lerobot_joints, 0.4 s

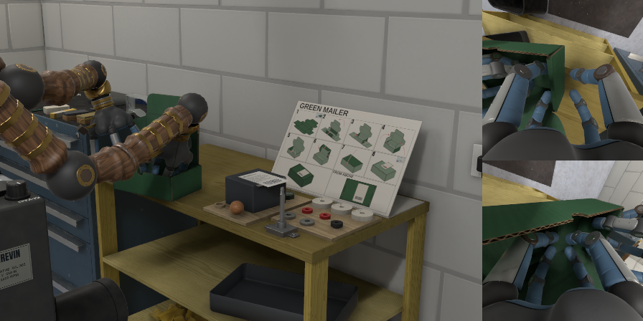R joints 6 34 -19 75 48 -97 -43, 756 -1 34, -2 61 -79, 45 71 54, 24, tips 0 -24 180, 20 0 178, 0 19 179, -27 -6 182. L joints -57 67 95 99 -48 -93 -72, 716 99 52, 17 -27 -95, -85 45 -28, 61, tips 0 34 179, 46 1 185, 1 -46 184, -35 0 179. Torso joints 401. Base. Camera -244 -1490 573, 64 72 -27, 74 -67 0
{"right_j1.pos": 6.4, "right_j2.pos": 34.0, "right_j3.pos": -19.5, "right_j4.pos": 75.3, "right_j5.pos": 48.5, "right_j6.pos": -96.8, "right_j7.pos": -42.6, "right_grip.pos": 12, "right_thumb_x.pos": 0.0, "right_thumb_y.pos": -24.5, "right_thumb_z.pos": 180.4, "right_index_x.pos": 20.0, "right_index_y.pos": 0.0, "right_index_z.pos": 178.5, "right_middle_x.pos": -0.4, "right_middle_y.pos": 19.3, "right_middle_z.pos": 178.6, "right_ring_x.pos": -27.4, "right_ring_y.pos": -6.3, "right_ring_z.pos": 181.7, "left_j1.pos": -56.5, "left_j2.pos": 67.0, "left_j3.pos": 94.9, "left_j4.pos": 98.7, "left_j5.pos": -48.2, "left_j6.pos": -92.8, "left_j7.pos": -72.3, "left_grip.pos": 31, "left_thumb_x.pos": 0.0, "left_thumb_y.pos": 34.3, "left_thumb_z.pos": 179.0, "left_index_x.pos": 46.0, "left_index_y.pos": 0.9, "left_index_z.pos": 184.6, "left_middle_x.pos": 1.5, "left_middle_y.pos": -46.2, "left_middle_z.pos": 183.5, "left_ring_x.pos": -34.9, "left_ring_y.pos": -0.1, "left_ring_z.pos": 179.2, "t1.pos": 401.3, "forward.pos": 0.0, "left.pos": 0.0, "turn_left.pos": 0.0}

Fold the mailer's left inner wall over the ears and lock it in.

{"right_j1.pos": 6.4, "right_j2.pos": 33.7, "right_j3.pos": -19.6, "right_j4.pos": 74.4, "right_j5.pos": 48.1, "right_j6.pos": -96.4, "right_j7.pos": -43.0, "right_grip.pos": 20, "right_thumb_x.pos": 0.0, "right_thumb_y.pos": -38.2, "right_thumb_z.pos": 185.0, "right_index_x.pos": 20.2, "right_index_y.pos": -0.1, "right_index_z.pos": 178.5, "right_middle_x.pos": -0.4, "right_middle_y.pos": 19.6, "right_middle_z.pos": 178.7, "right_ring_x.pos": -21.4, "right_ring_y.pos": -1.1, "right_ring_z.pos": 179.1, "left_j1.pos": -57.2, "left_j2.pos": 66.6, "left_j3.pos": 94.7, "left_j4.pos": 98.9, "left_j5.pos": -48.2, "left_j6.pos": -91.7, "left_j7.pos": -71.8, "left_grip.pos": 25, "left_thumb_x.pos": 0.0, "left_thumb_y.pos": 30.3, "left_thumb_z.pos": 179.0, "left_index_x.pos": 29.1, "left_index_y.pos": -0.2, "left_index_z.pos": 179.6, "left_middle_x.pos": 0.5, "left_middle_y.pos": -29.2, "left_middle_z.pos": 179.5, "left_ring_x.pos": -30.0, "left_ring_y.pos": -0.1, "left_ring_z.pos": 179.2, "t1.pos": 400.5, "forward.pos": 0.0, "left.pos": 0.1, "turn_left.pos": 0.0}
